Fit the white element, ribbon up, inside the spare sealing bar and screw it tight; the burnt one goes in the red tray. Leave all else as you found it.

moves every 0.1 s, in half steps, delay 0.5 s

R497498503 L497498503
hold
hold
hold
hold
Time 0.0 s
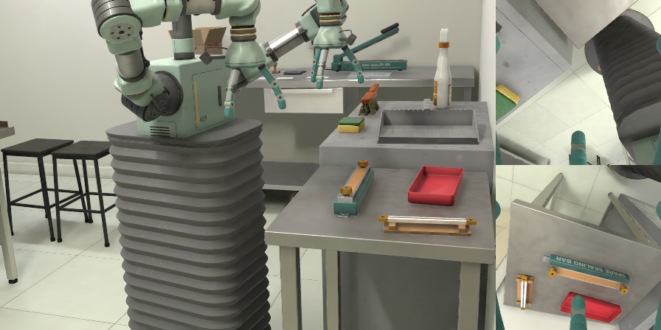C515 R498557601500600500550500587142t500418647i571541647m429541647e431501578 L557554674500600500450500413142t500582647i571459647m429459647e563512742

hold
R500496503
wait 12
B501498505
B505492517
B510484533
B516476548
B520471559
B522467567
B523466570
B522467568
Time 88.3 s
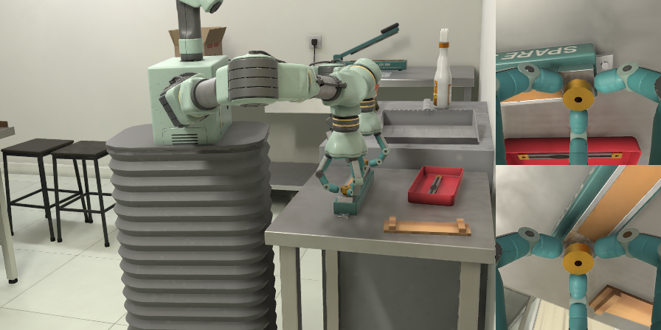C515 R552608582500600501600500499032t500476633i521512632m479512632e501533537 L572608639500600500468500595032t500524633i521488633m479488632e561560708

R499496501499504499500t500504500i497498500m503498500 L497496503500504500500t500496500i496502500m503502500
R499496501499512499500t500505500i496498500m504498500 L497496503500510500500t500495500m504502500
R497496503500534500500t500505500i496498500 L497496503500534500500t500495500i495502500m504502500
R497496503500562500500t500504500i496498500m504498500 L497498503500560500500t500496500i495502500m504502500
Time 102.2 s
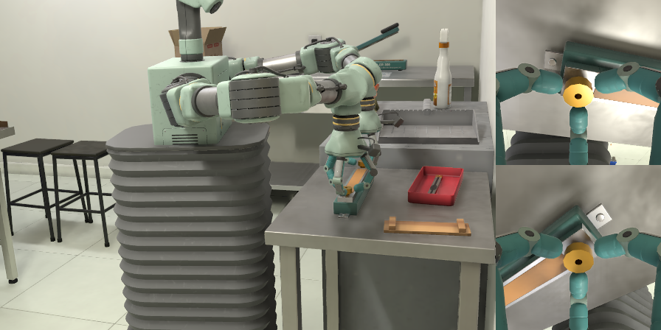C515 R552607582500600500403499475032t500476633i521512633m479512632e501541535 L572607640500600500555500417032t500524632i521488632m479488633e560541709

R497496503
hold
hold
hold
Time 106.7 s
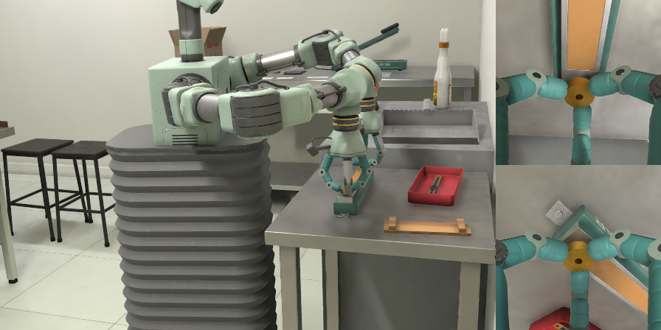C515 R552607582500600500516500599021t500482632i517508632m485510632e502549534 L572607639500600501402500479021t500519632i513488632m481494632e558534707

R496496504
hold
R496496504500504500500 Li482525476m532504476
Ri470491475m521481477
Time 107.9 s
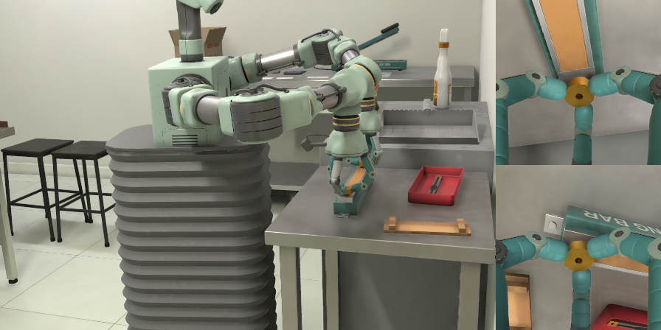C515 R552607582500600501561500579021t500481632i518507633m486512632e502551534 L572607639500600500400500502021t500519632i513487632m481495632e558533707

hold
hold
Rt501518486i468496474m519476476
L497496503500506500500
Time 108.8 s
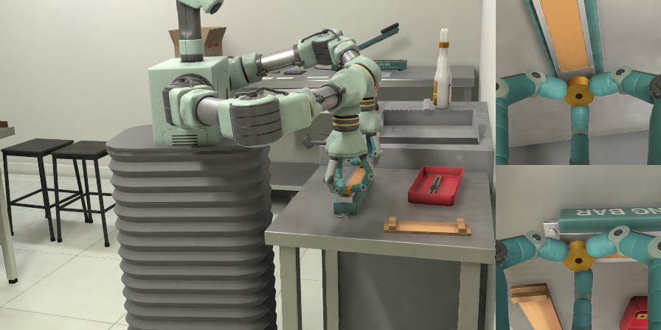C515 R552607582500600501577499564022t500481632i518506633m487513632e501552534 L572607639500600500400500502021t500519632i514488632m483492632e558533707

hold
Rt501518486i467498474m518474476
hold
L499496504499506499500
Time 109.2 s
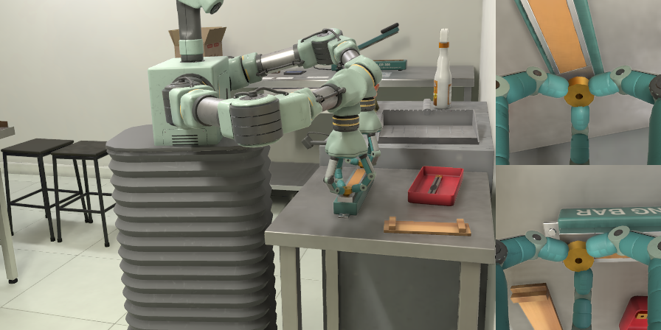C515 R552607582500600501577499564022t500481632i518506633m487513632e501552534 L572607639500600500402500518021t500519632i515490632m483492632e558533707

Rt501518486i467498473m517473475
hold
L499496504500504500500
R497496503499504501500t501518486i467498474 L499496504500508500500
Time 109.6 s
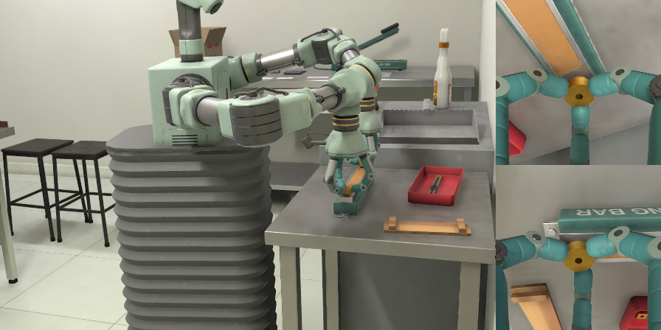C515 R552607582500600501577499564022t500481632i518507633m487513632e501552534 L572607639500600500405500530020t500519632i515490632m483492632e558533707

L497496503500526500500
L497496503500548500500
Rt501518486i467498474m517472475 L499496504500568500500t499481486i483527474m532501476
L499496504500574500500
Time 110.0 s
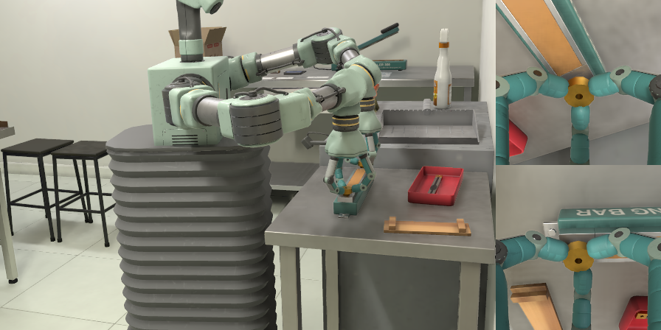C515 R552607582500600501577499564021t500481632i517507633m486513632e501552534 L572607639500600500405500531020t500519632i515490632m483492632e558533707

L499496504500558500500
hold
hold
hold
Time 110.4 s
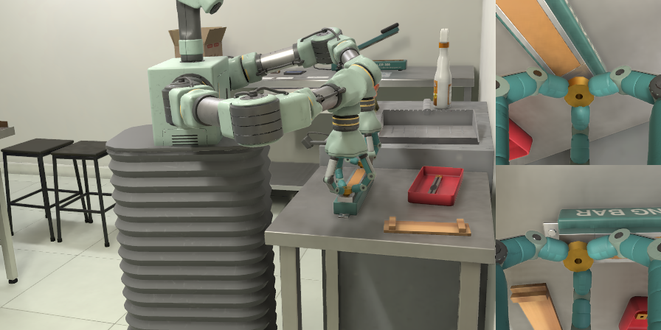C515 R552607582500600501577500564021t500481632i516508633m486513632e502552534 L572607639500600500412500547020t500518632i515490632m483493632e558532707

hold
hold
R499496501500516500500 L499496504500504500500t500490493i487515487m519504488
R499496501500530500500 L499496504500502500500t500499500i499500500m501500500
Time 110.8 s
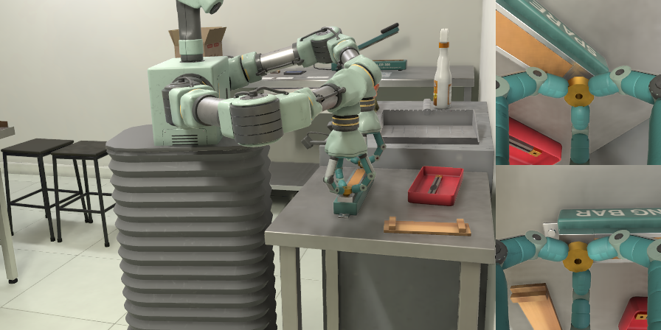C515 R552607583500600501577500564021t500481632i516509632m485512632e502552534 L572607639500600500424500566020t500519632i515490632m483493632e558532707

R499496501500540500500t501519485i468498474m517471474 L499496504500498500500t500502500i501499500m499499500
R497496503499542501500t501519486 L499498504500490500500t500503500i503500500m499497500
R497496503499532501500 L499498504500466500500t500504499i505501499m499496499
L497498503500438500500t500504500i506500500m497496500
L497498503500406500500i506500500e504514499
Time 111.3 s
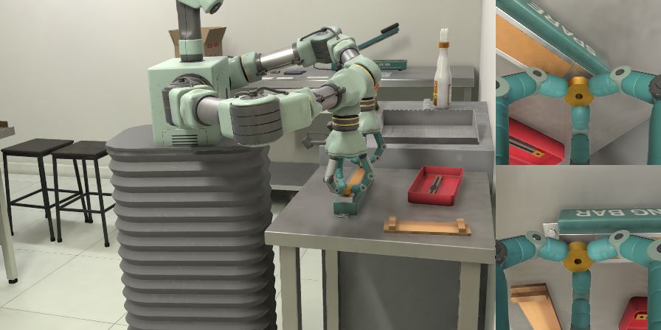C515 R552607583500600501578500562021t500481632i516508632m485512632e502553534 L572607639500600500425500566021t500519632i514490632m483493632e558532707

L496498501500382500500i503500500m499498500
Rt501519485 L497498503500366500500i501500500m500498500
R497496503500506500500 L497498503500358500500
L497498503500356500500
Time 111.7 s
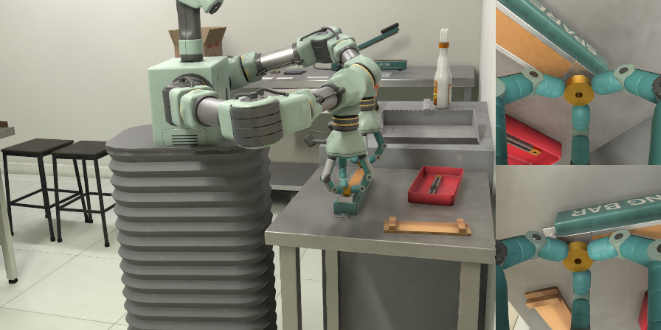C515 R552607583500600500588500547021t500481632i516508632m485512632e502553534 L573607639500600500419500558027t500523632i517488632m480491632e558532707

L497496503500354500500e506524500
Rt501519485 L497496503499354499500
Rt501519485 L497496503500362497500
Rt501519485 L497498503500400500500
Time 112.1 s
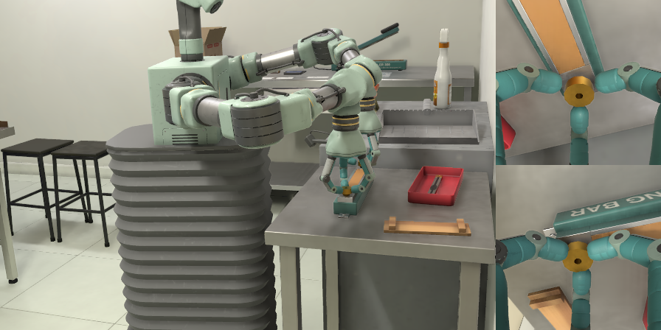C515 R552607583500600500589500546021t500481632i516508632m485512632e502553534 L572607639500600500400500499033t500525632i521488632m479488632e558534707

Rt501519485 L497498503500442500500
Rt501519486
Rt501519486
Rt501519486
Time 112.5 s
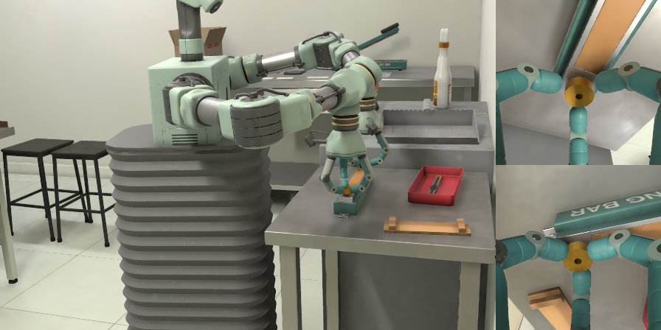C515 R552607583500600500589500546021t500481632i516508632m485512632e502553534 L572607639500600500438500422033t500525633i521487632m479488633e559536708

Rt501519486
Rt501515489i474497480m516476480 Lt500495500i497502500m503502500
R499496501500504500500t500505497i491498495m507493495 L497498503500502500500i496502500m504502500
R497496503500502500500t500499500i500501500m499500500 Lt500495500i496503500m504502500
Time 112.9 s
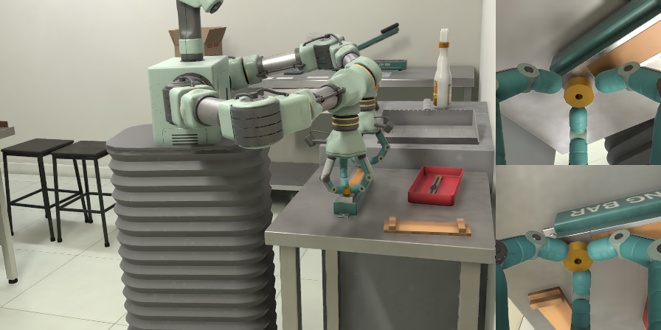C515 R552607583500600500589500546021t500481632i516508632m485512632e502553534 L572607639500600500459500409033t500525633i521487632m479488633e559537708

R497496503500496500500t500498500i501501500m498501500 L497498503500504500500t500496500i496503500m504503500
R497496503500488500500t500496500i502503500m496501500 Lt500502500i496503500m500501500
R500496503500466500500t500496500i503503500m496501500 L497496503500504500500t500498498i495503497m505503497
R499498501500440500500t500496500i504504500m495500500 L497498503500510500500t500489493i485508489m516509489
R499498501500412500500t500498500i502502500m496499500 L496498501500532500500t500484490i481510484m520511484
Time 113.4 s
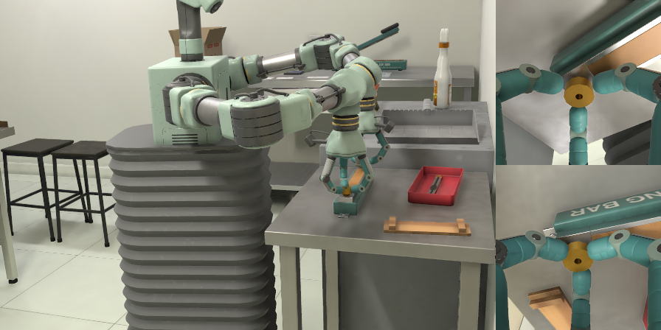C515 R552607582500600500589500546022t500481632i517508633m486512632e502553534 L572607639500600500459500409027t500521633i519489632m481489633e559537708

R497498503500392500500 L496496501500560500500t500486491
R497496503499380499500m499499500 L497496503499588499500i483511486
R497496503499376499500m500499500 L497496503500604500500
R497496503499374499500e504478504 L496496504500604500500t500485490i483515484m523509483
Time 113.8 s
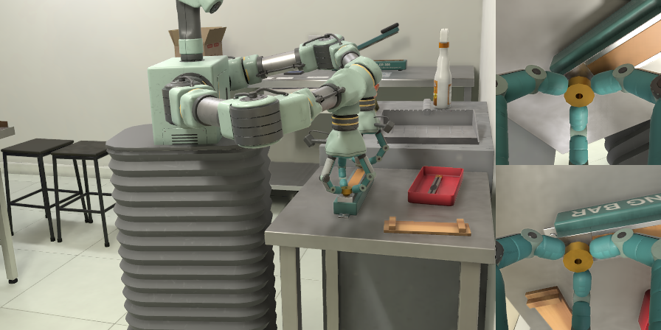C515 R552607583500600501584500555029t500477632i520510633m482514633e502553534 L572607640500600500457500410023t500521632i516491632m483490632e559537708

R497496503500374500500 L496496504500596500500t500483488i483518481m527508479
R497496503500374500500 L496496504499582499500t500481486i483521478m531507476
R497496503500380500500 L496496504499566499500i484524478m532505476
R497496503500412500500 L497496506500544500500i485526478m532503476
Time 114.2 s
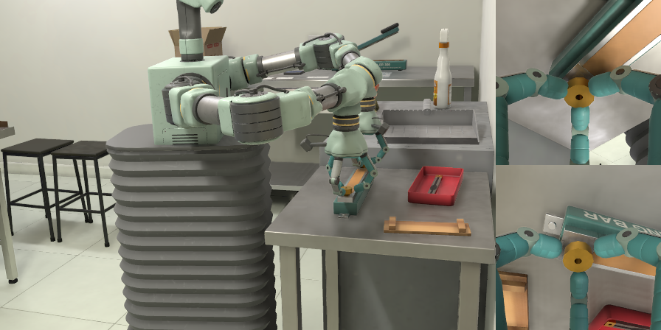C515 R552607582500600500540500591033t500475632i521512633m479513633e501550534 L573607639500600500431500428021t500519632i513488631m481494632e559536708

R499496504500448500500 L497496506500526500500m533501476
Li488529477m533500476
Lm533498476
Li489531476m534497476
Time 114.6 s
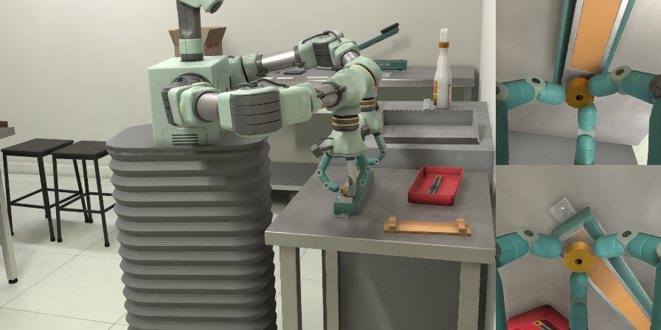C515 R552607582500600500473500596033t500475632i521512633m479512633e501547534 L572607639500600500405500470023t500518632i508483631m479499632e559534707

hold
Rt500504500i496498499m503498500 Lt500486490i487525479m528498482
R499496501499502499500t500505500i495498499m504497500 L499494504500496500500t500495497i496510495m510501495
Ri495498500m504497500 L499494504500490500500t500501500i501500500m499500500
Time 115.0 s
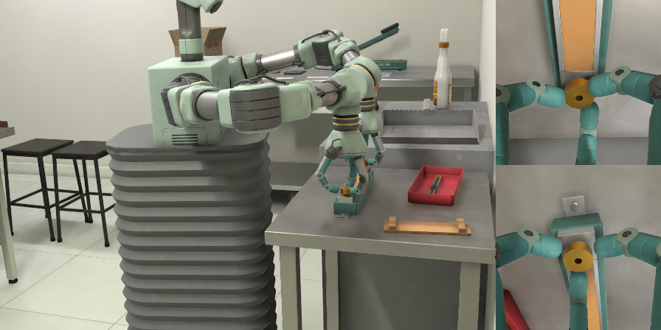C515 R552607583499600500445499584033t500475632i521512633m479512633e502546534 L572607639500600501401500484023t500518632i507482631m479500632e558534707

R497496503499504499500t500503500i496498500m504497500 L497492506499484499500t500502500i502499500m498499500
R497496503500504500500t500498500i501500500m504498500 L497490506497482500500t500504500i504498500m497498500
R497498503500504500500t500506496i490494493m510494493 L499482504497486500500t500504500i504498500m496497500
R499498501500508500500t500513492i482490486m517490486 L499472504t500512501i515498501m493489501
R499498501500524500500t500514491i480489484m518490484 L499452504500494500500t500513505i522496510m488484510
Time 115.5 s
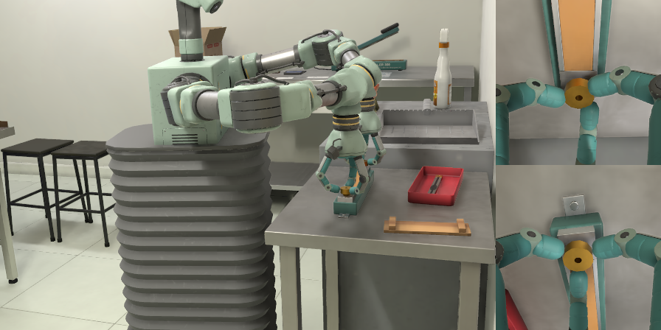C515 R552607582500600500445500584025t500480632i518510633m482510633e502546534 L572607639500600501402500482023t500519632i507482631m479501632e558534707

R499496501500542500500t500514491i480489484m518489484 L494432508500494500500t500517513i520497513m487484514
R497496503500556500500t500516489i477488481m520487481 L487416527500484500500t500513513i516498512m491488512
R496496501500564500500t500518488i474488479m522485479 L480410545500474500500t500508508i509500506
R496496501500566500500t500518487i473488477m522483478 L471412565500464500500
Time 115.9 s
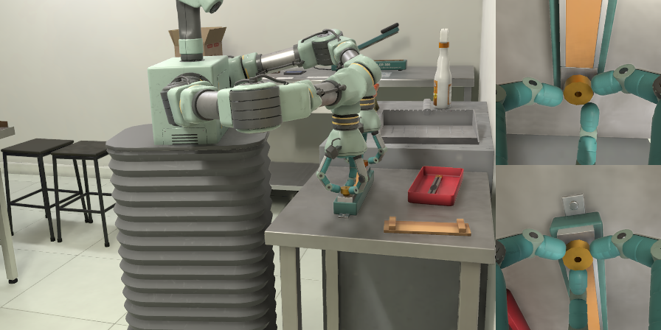C515 R552607583500600500447500585021t500480631i517509632m485509632e502546534 L572605640500600500403500474034t500525632i513480632m474497632e558533708

R496496501500566500500i472490477 L468422573500458500500t500501500
R496496501500560500500t500518487m520480478e501500501 L471440565500462500500
R494496503500552500500i470493476m518479478 L477458548500472500500
R493496501500538500500 L485476528501484501500
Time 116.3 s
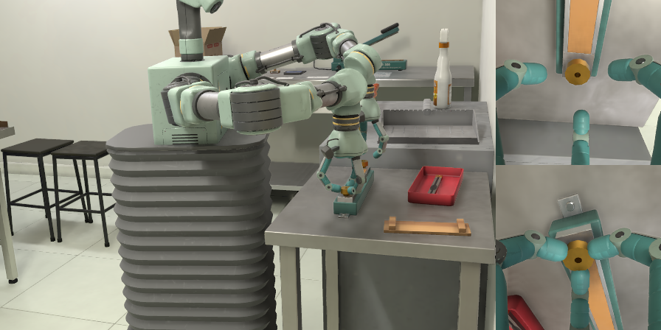C515 R552607583499600500466500594021t500481631i518507632m486511632e502548534 L572596641500600500405500469068t500542645i535477645m462480646e557526711

Ri466496476m514478479 L491486514
hold
Rt500518486i465498475m513476479
Ri464498474m512475478
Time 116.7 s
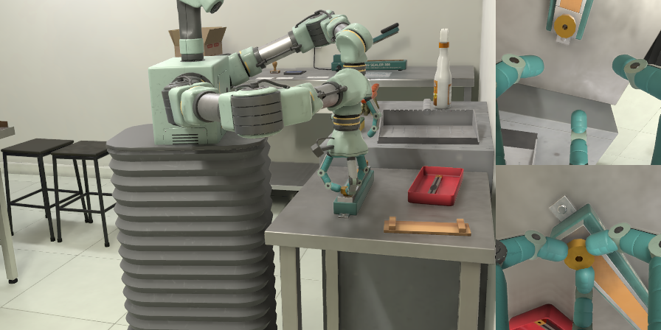C515 R553607583500600500499500600022t500481632i522503632m491514631e502548534 L568584652500600499413500450071t500543646i537478646m462479646e555519722

hold
Rt500515490i471497480m513480483
R491496503500498500500t500505497i490498496m505493496
R491496503500494500500t500499500i501500500m500501500
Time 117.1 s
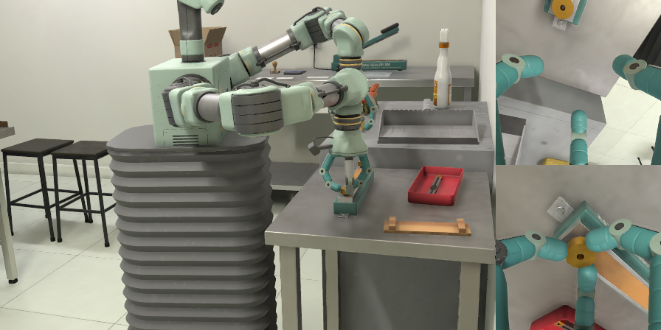C515 R553607582500600500510500599023t500481632i522502632m491514631e502548534 L567582654499600500416500446071t500544646i537478646m462479646e554518723

R491494503500490500500t500498500i502501500m498501500
R491492503499488501500t500496500i503502500m497502500
R493482501t500495500i504503500m496501500
R496470501500494500500t500488500i508510501m486504499
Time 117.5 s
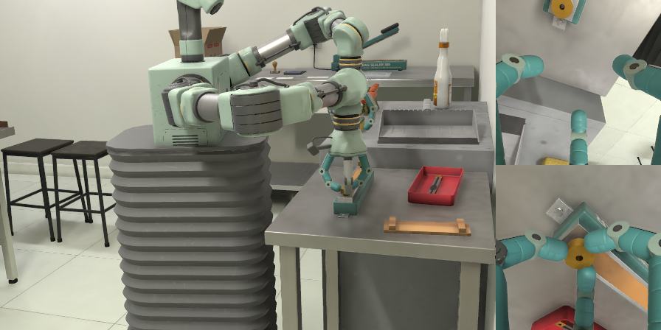C515 R553607582500600500510500599022t500481632i522502632m491514632e502548534 L567582654499600500416500446071t500544646i537478646m462479646e554518723

R499450501t500488505i513515511m475507508
R494432500500496500500t500484513i510513512m477506514
R476416490500486500500t500488512i508510510
R458410480500474500500t500492508i503505505m495500506
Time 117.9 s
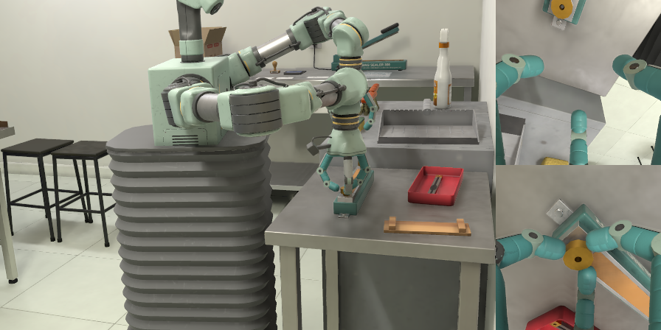C515 R552606582500600500505500600030t500477632i524503632m487517633e501547534 L566582654500600500416500446071t500544646i537478646m462479646e554518723

R440414469500462500500
R431424466500458500500i500501501
R441440471500462500500
R455458480499472501500
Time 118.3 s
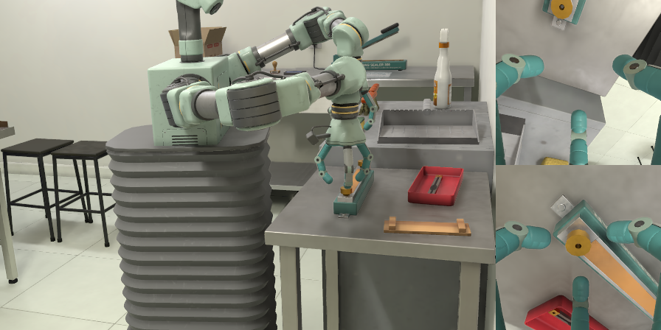C515 R551596582500600500500500600070t500458645i537520645m462523645e500543534 L567582654499600500416500446071t500544646i537478646m462479646e554518723

R475476488
hold
hold
R497496503500498500500
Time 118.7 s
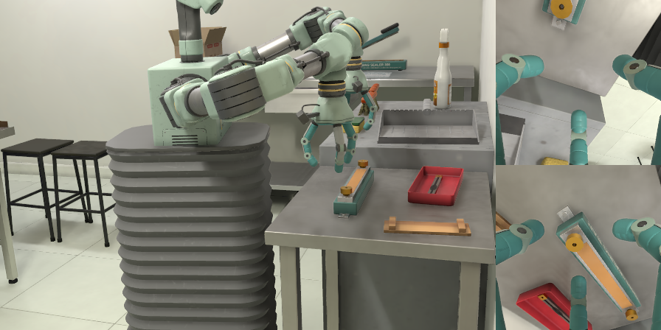C515 R542585577500600500481500598071t500456646i538521646m462522646e490538531 L566582654500600500416500446071t500544646i537478646m462479646e554518723

hold
hold
hold
hold
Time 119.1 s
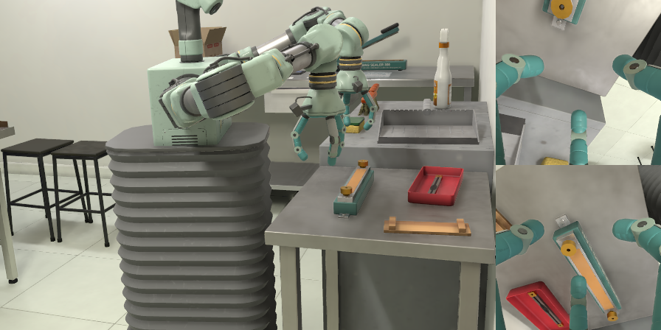C515 R539582575499600500474500597071t500456646i538521646m462522646e488537530 L567582654499600500416500446071t500544646i537478646m462479646e554518723

hold
hold
hold
hold
hold
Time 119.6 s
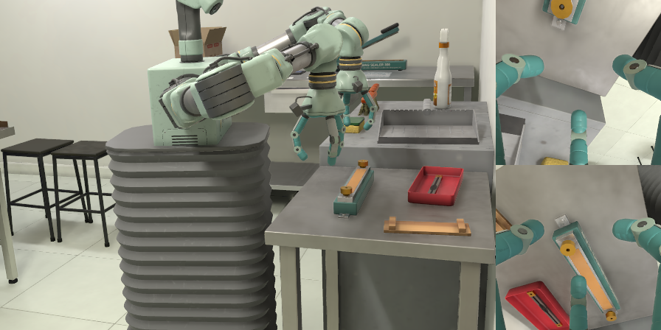C515 R539582575500600500474500596071t500456646i538521646m462522646e488537530 L567582654500600500416500446071t500544646i537478646m462479646e554518723

hold
hold
hold
hold
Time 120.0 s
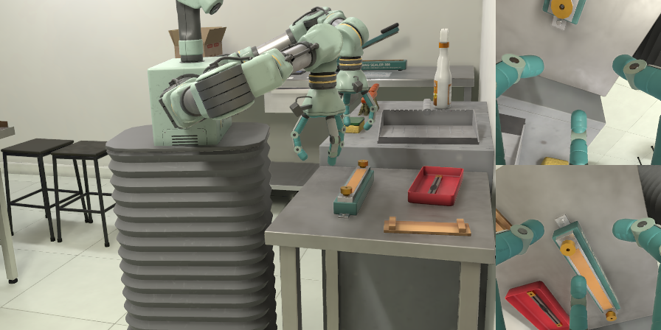C515 R539582575499600500474500597071t500456646i538521646m462522646e488537530 L567582654500600500416500446071t500544646i537478646m462479646e554518723

done
